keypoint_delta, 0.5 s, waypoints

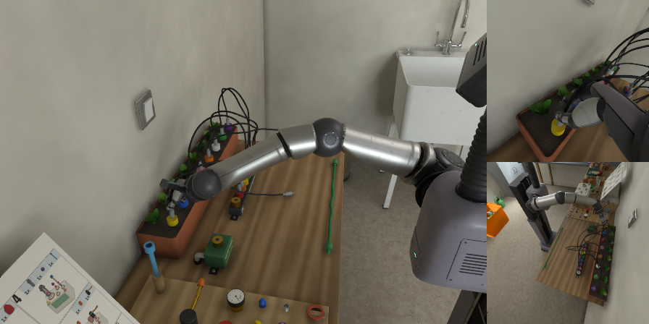R -231 647 774, -60 80 -4, -7 0 100, 8, tips 14 29 105, 20 49 105, 5 50 105, -8 34 55. Base. Camera 808, -3 56 83, 100 5 0

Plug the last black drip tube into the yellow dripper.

R500500498501500508502500493t499509500i500490499m500494500r500500500 B500500500
